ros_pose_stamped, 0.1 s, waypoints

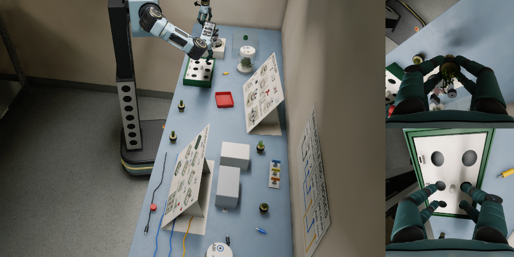R 387 -8 122, -14 2 -99, 95 -28 -14, 43, tips 19 -30 131, 19 30 131, -19 29 131, -19 -30 131. L 450 358 166, 0 0 -100, 72 70 0, 17, tips 19 17 130, 19 -17 131, -19 -19 131, -19 19 130. Base. Camera 60 -1889 1425, 10 69 -71, 99 -12 2
right_pose: {position: {x: 0.3872, y: -0.0084, z: 0.1225}, orientation: {x: -0.798, y: -0.599, z: 0.050, w: 0.049}}
right_gripper: {position: 0.0433}
right_thumb: {thumb_x: 0.0186, thumb_y: -0.0299, thumb_z: 0.1314}
right_index: {index_x: 0.0186, index_y: 0.0296, index_z: 0.1312}
right_middle: {middle_x: -0.0186, middle_y: 0.0291, middle_z: 0.1309}
right_ring: {ring_x: -0.0186, ring_y: -0.0298, ring_z: 0.1312}
left_pose: {position: {x: 0.4499, y: 0.3582, z: 0.1658}, orientation: {x: 0.388, y: 0.922, z: 0.001, w: 0.000}}
left_gripper: {position: 0.0173}
left_thumb: {thumb_x: 0.0188, thumb_y: 0.0167, thumb_z: 0.1302}
left_index: {index_x: 0.0186, index_y: -0.0168, index_z: 0.1306}
left_middle: {middle_x: -0.0186, middle_y: -0.0186, middle_z: 0.1306}
left_ring: {ring_x: -0.0186, ring_y: 0.0189, ring_z: 0.1304}
base: {forward: 0.0000, left: 0.0000, turn_left: 0.000}

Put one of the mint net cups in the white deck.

right_pose: {position: {x: 0.3636, y: -0.0942, z: 0.1350}, orientation: {x: -0.730, y: -0.681, z: 0.047, w: 0.038}}
right_index: {index_x: 0.0186, index_y: 0.0298, index_z: 0.1312}
right_middle: {middle_x: -0.0186, middle_y: 0.0291, middle_z: 0.1307}
right_ring: {ring_x: -0.0186, ring_y: -0.0299, ring_z: 0.1311}
left_pose: {position: {x: 0.4499, y: 0.3580, z: 0.1659}, orientation: {x: 0.384, y: 0.923, z: 0.000, w: -0.001}}
left_gripper: {position: 0.0027}
left_thumb: {thumb_x: 0.0181, thumb_y: 0.0097, thumb_z: 0.1283}
left_index: {index_x: 0.0216, index_y: -0.0039, index_z: 0.1264}
left_middle: {middle_x: -0.0156, middle_y: -0.0025, middle_z: 0.1246}
left_ring: {ring_x: -0.0156, ring_y: 0.0024, ring_z: 0.1235}
base: {forward: -0.0002, left: -0.0004, turn_left: 0.000}
